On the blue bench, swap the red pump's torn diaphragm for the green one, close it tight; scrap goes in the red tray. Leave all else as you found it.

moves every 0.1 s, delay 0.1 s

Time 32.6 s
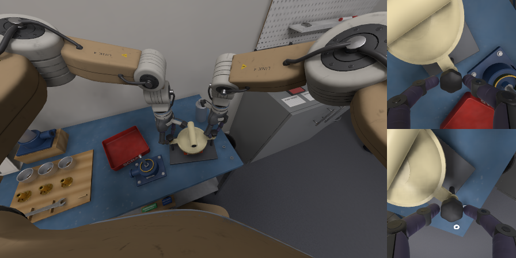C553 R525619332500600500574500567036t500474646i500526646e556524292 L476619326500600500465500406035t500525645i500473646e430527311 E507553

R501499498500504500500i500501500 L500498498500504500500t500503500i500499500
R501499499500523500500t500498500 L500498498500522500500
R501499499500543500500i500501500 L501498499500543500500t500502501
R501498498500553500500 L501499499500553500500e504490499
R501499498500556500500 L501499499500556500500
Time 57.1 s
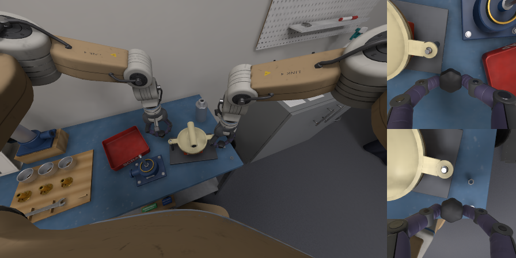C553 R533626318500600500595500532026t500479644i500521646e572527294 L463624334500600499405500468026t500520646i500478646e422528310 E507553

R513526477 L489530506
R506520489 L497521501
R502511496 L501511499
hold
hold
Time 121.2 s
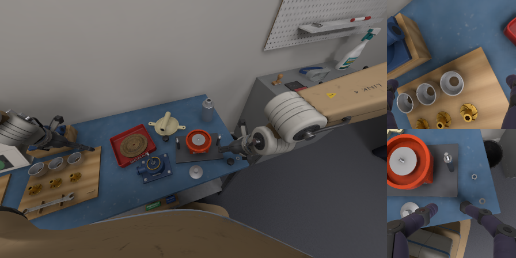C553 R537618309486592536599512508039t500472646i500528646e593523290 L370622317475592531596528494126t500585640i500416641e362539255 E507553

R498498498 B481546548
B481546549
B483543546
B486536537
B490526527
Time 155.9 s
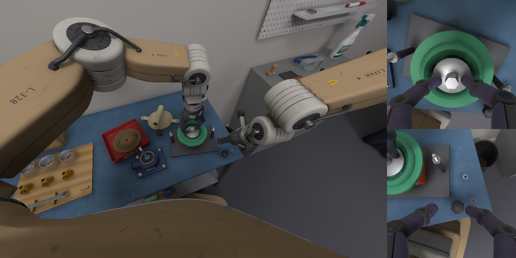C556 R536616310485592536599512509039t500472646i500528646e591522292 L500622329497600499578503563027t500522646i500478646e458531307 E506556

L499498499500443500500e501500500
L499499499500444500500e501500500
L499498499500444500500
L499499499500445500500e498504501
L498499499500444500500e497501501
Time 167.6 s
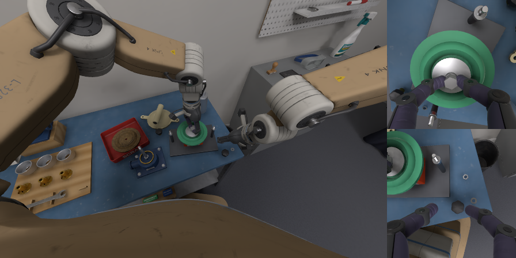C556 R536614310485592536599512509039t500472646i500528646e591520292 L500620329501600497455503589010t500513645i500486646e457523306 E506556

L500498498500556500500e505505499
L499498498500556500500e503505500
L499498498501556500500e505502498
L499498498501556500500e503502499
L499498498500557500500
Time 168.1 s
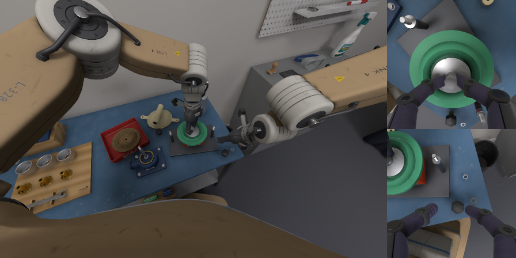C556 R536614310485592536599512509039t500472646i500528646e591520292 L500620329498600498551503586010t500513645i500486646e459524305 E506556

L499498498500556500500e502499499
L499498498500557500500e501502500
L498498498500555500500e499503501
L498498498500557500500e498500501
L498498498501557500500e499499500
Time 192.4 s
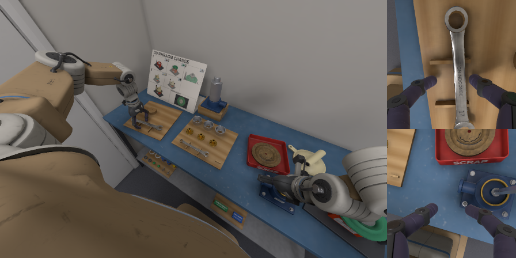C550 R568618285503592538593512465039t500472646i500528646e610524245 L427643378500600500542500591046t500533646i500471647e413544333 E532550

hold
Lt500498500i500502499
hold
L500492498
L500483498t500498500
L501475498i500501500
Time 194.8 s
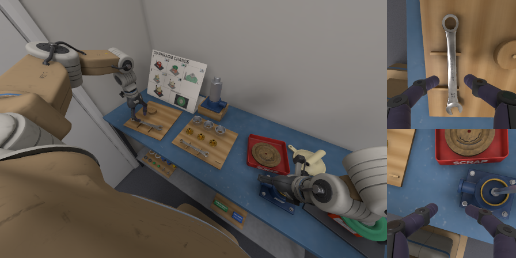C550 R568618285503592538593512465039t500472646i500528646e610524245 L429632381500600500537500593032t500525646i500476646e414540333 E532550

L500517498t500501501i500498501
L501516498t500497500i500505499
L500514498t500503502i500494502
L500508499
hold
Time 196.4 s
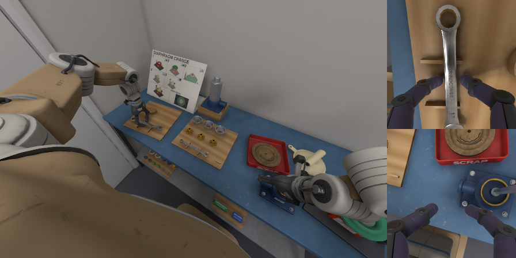C550 R568618285503592538593512465039t500472646i500528646e610524245 L429644381500600500537500593018t500517646i500483647e418546334 E532550

Lt500493497i500509496
Lt500478490i500528486
Lt500467480i500544470
Lt500466478i500547465
hold
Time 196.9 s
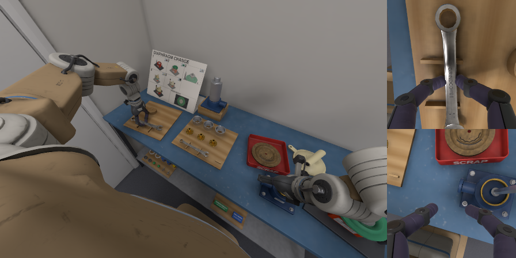C550 R568618285503592538593512465039t500472646i500528646e610524245 L429644381500600500537500593010t500512645i500485645e418546334 E532550

Lt500468479
hold
hold
L500488498
L500479498
L501471498
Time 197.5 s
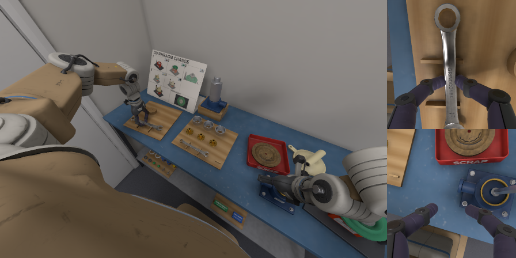C550 R568618285503592538593512465039t500472646i500528646e610524245 L429641381500600500537500593010t500512644i500485645e416544334 E532550

L501469497
L501472498
L500479498
L500487498
hold
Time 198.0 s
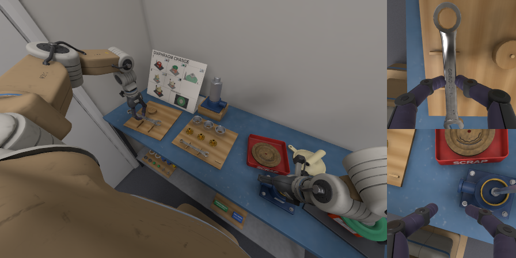C550 R568618285503592538593512465039t500472646i500528646e610524245 L429629381500600500537500593010t500512644i500485645e413538333 E532550

hold
hold
L498507495500502500500
L496516491500503500500
L495521490500504500500
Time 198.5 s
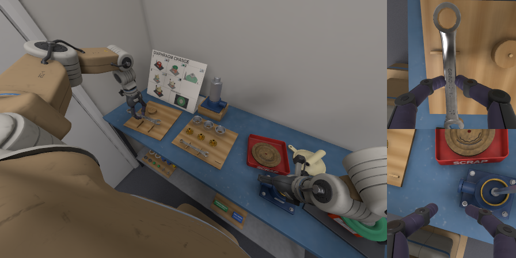C550 R568618285502592538593512465039t500472646i500528646e610524245 L429630381500600500538500592010t500512644i500485645e413539333 E532550

L496520493501503500500
L498517495
L499514497
L500508498
hold
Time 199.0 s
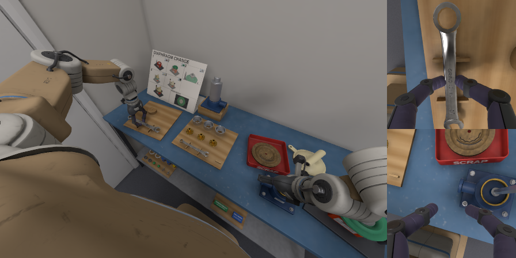C550 R568618285503592538593512465039t500472646i500528646e610524245 L427641378500600500542500591010t500512644i500485645e413544332 E532550

hold
hold
L500499499
L500502499
L500503498500501500500
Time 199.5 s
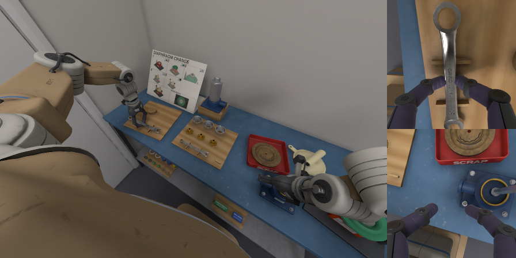C550 R568618285503592538593512465039t500472646i500528646e610524245 L427642378500600500542500591010t500512644i500485645e413545333 E532550

L500503498t500475486i500538476
L500501498t500491496i500515494
Lt500501500i500499500
Lt500503500i500497500
Lt500503500i500497500
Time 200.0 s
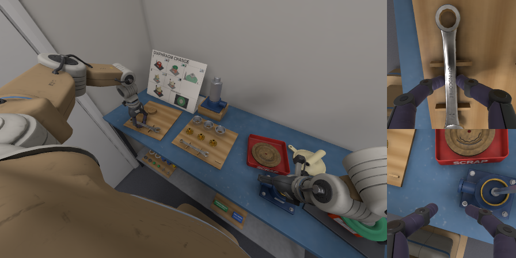C550 R568618285503592538593512465039t500472646i500528646e610524245 L427644378500600500543500590014t500514645i500483646e413545333 E532550

hold
hold
Lt500503500i500499500
Lt500504501i500498501
hold
Lt500502501
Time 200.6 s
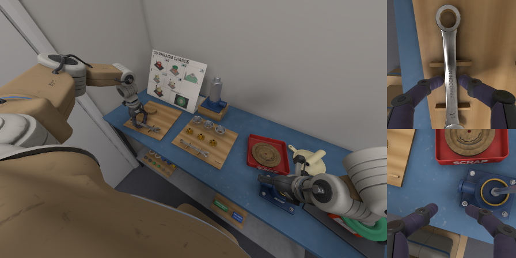C550 R568618285503592538593512465039t500472646i500528646e610524245 L427644378500600500543500591021t500519645i500481646e413545333 E532550

Li500499500
Lt500501500
hold
L501499498
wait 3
Lt500490500i500505500
hold
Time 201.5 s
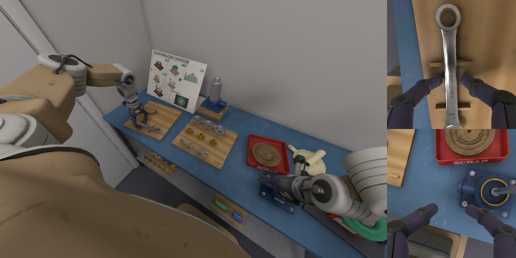C550 R568618285503592538593512465039t500472646i500528646e610524245 L427644378500600500543500591025t500521646i500479647e413546333 E532550

Lt500495500i500505500
Li500501500
Lt500486493i500522490
Lt500472484i500539476
Lt500464475i500549462
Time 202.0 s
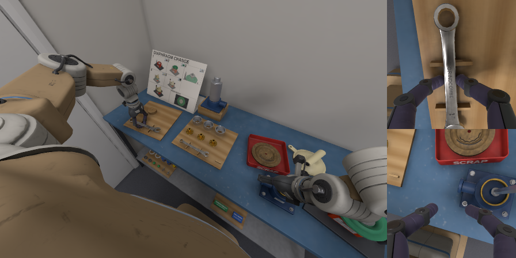C550 R568618285503592538593512465039t500472646i500528646e610524245 L427644378500600500543500591007t500511645i500487645e413546333 E532550

Lt500474483i500535473
Lt500477485i500531478
Lt500481489i500526484
Lt500505503i500495504
Lt500500501i500502501
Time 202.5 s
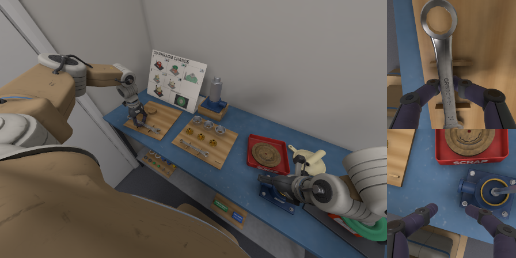C550 R568618285503592538593512465039t500472646i500528646e610524245 L427644378500600500543500591000t500504642i500496642e413546333 E532550

Lt500504502i500496503
Lt500503501i500496502
Lt500507501i500492502
Lt500511501i500489501
Lt500511500i500490500
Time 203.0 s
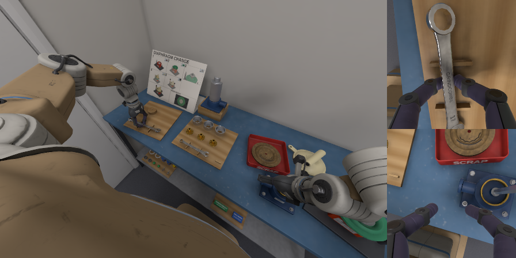C550 R568618285503592538593512465039t500472646i500528646e610524245 L427644378500600500543500591009t500513646i500487646e413546333 E532550

Lt500507500i500492500
hold
Li500498500
hold
Li500501500
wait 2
L500497499500502500500
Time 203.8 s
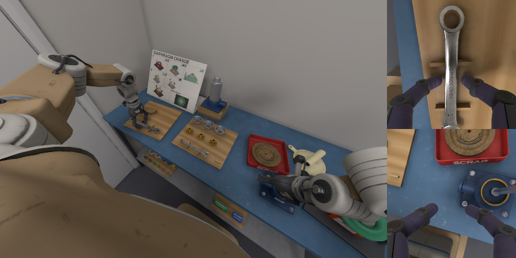C550 R568618285503592538593512465039t500472646i500528646e610524245 L427644378500600500543500591027t500522646i500479646e413545333 E532550

L499496499500504500500
L499496499
L499497498500502500500
hold
L500498498500500500500
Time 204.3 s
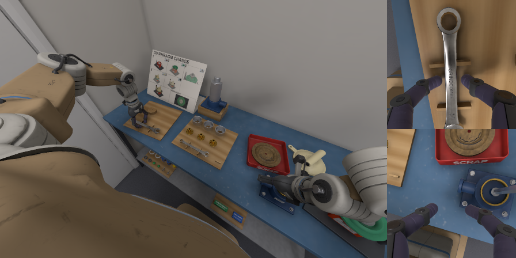C550 R568618285503592538593512465039t500472646i500528646e610524245 L427643378500600500546500589027t500522646i500479646e413545333 E532550

Lt500494500i500505500
Lt500496499i500505499
Lt500483493i500524490
Lt500496500i500504500
Lt500499500i500503500
Lt500484493i500524488
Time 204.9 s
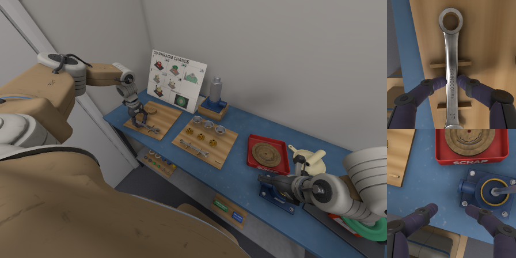C550 R568618285503592538593512465039t500472646i500528646e610524245 L427643378500600500546500589014t500516645i500485646e413545333 E532550

Lt500470482i500543470
Lt500465476i500548461
Lt500466477i500546463
Lt500472482i500544465
Lt500470480i500541468
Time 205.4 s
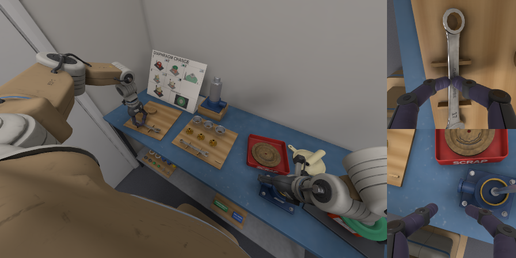C550 R568618286503592539593512465039t500472646i500528646e610524246 L426643379500600500546500589001t500509642i500492642e413545333 E532550

Li500541470
hold
Lt500472482i500539473
L501500499t500476486i500533480
L501497499t500484492i500523489
L501495499t500494498i500509497
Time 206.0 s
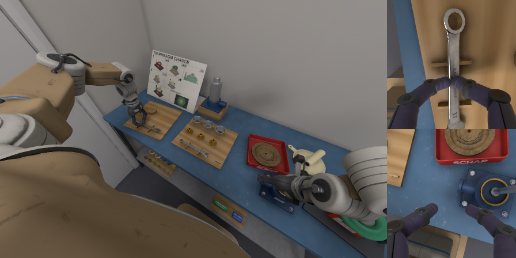C550 R568618286503592538593512465039t500472646i500528646e610524246 L426642379500600500546500589001t500510642i500492642e413545333 E532550

L500495499t500500499i500499500
Lt500502499i500497500
L501497498t500505500i500495500
Lt500511502i500488502
Lt500511503i500487503
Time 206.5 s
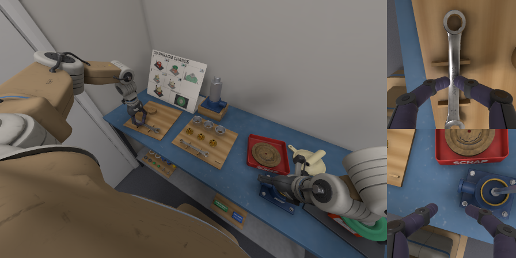C550 R568618285503592538593512465039t500472646i500528646e610524245 L426641378500600500546500589006t500513642i500490643e413544333 E532550

Lt500509503i500489503
L500498498t500506502i500493502
Li500496501
Lt500502500
hold
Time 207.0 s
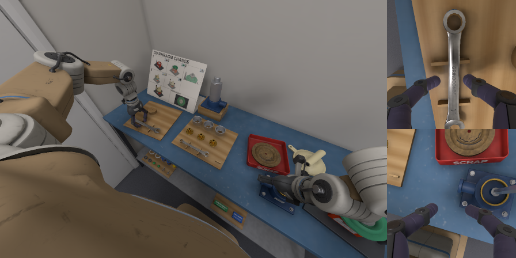C550 R568618285503592538593512465039t500472646i500528646e610524245 L427641378500600500546500589034t500526646i500475646e413544333 E532550

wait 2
L501500500500502500500
L502502502500503500500t500496500i500503500
L502504501t500491498i500513497
L501504499t500497500i500503500
L500502499t500489497i500515495
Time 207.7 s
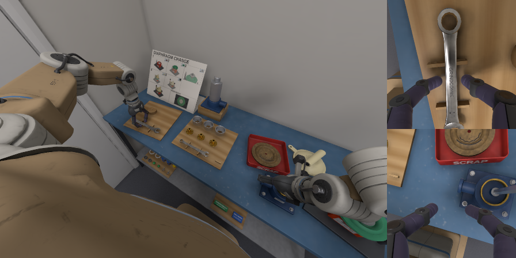C550 R568618285503592538593512465039t500472646i500528646e610524245 L427643379500600500549500587021t500520645i500482645e415545333 E532550

L500500498t500503501i500496502
Lt500504501
Lt500506502i500491503
Lt500496501i500503501
Lt500489500i500505500
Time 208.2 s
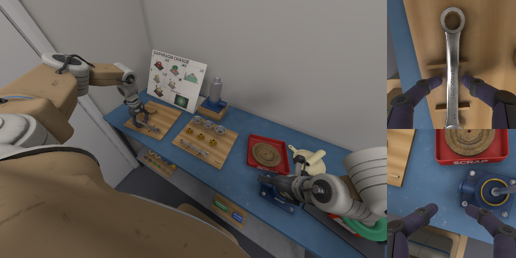C550 R568618285503592538593512465039t500472646i500528646e610524245 L427644379500600500549500587026t500522646i500479647e415546333 E532550

Lt500494500i500506500
Lt500500499i500506500
Lt500493497i500511496
Lt500478490i500530484
Lt500466480i500543469
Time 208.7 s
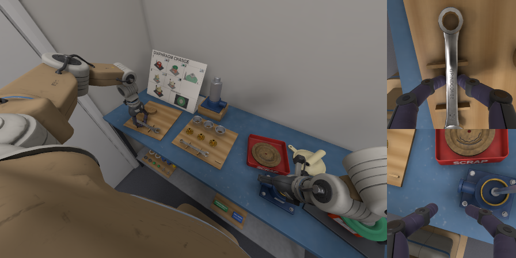C550 R568618285503592538593512465039t500472646i500528646e610524245 L427644379500600500548500587013t500515646i500486647e415546333 E532550

Lt500465477i500546464
Lt500466478i500546465
Lt500479487i500532477
Lt500482490i500528482
Lt500485492i500525485
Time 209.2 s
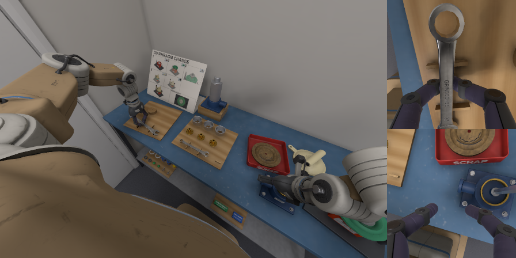C550 R568618285503592538593512465039t500472646i500528646e610524245 L427644379500600500548500587000t500504642i500496643e415546333 E532550

Lt500509504i500493504
Lt500507503i500496502
Lt500508503i500494502
Lt500509501i500490501
Lt500510501i500488501
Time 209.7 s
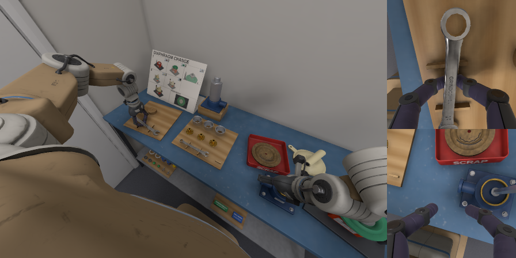C550 R568618285503592538593512465039t500472646i500528646e610524245 L427644379500600500548500587007t500513646i500490646e415546333 E532550

Lt500508500i500489500
Li500493500
Li500497500
hold
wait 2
L502497498500508500500
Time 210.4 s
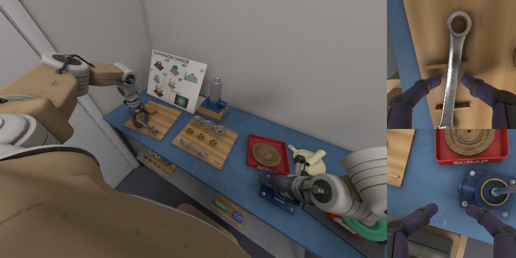C550 R568618285503592538593512465039t500472646i500528646e610524245 L427644379500600500548500587028t500523646i500477646e415546333 E532550

L503497498500515500500
L503497498500511500500
hold
hold
hold
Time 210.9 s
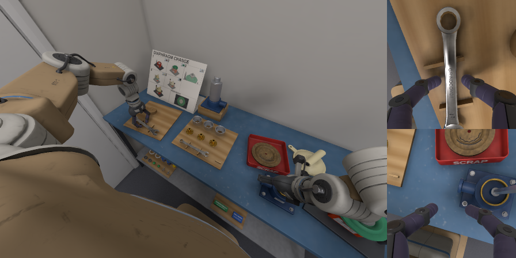C550 R568618285503592538593512465039t500472646i500528646e610524245 L428643379500600499560500580028t500523646i500477646e415545334 E532550

L500498499501500500500
L500499499
hold
L500498498
hold
hold
L501498498
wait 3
Lt500489500i500511500
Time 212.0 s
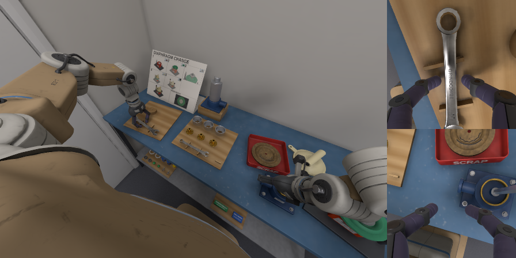C550 R568618285503592538593512465039t500472646i500528646e610524245 L428644379500600500560500580028t500523646i500477646e415545333 E532550

hold
Lt500497499i500504499
Lt500490495i500517493
Lt500480489i500531483
Lt500474486i500537477
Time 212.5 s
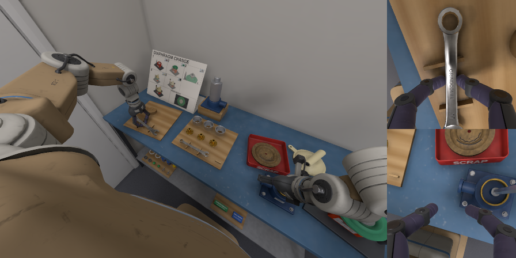C550 R568618285503592538593512465039t500472646i500528646e610524245 L428644379500600500560500580012t500514645i500486646e415545333 E532550

hold
Lt500474486i500536478
hold
hold
L501488498
L501478498
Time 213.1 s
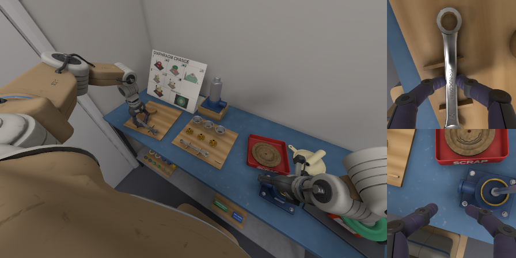C550 R568618285503592538593512465039t500472646i500528646e610524245 L428642379500600500560500580011t500513645i500486645e414544333 E532550

L500471498
L500469498e497483500
L501472498
L500478498
L499487498
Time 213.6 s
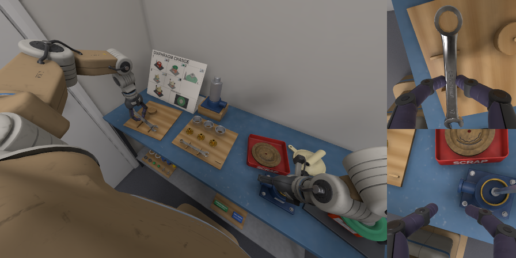C550 R568618285503592538593512465039t500472646i500528646e610524245 L428629379500600501560499580011t500513645i500486645e411537332 E532550

hold
hold
L501498498
L502497497
L508495494
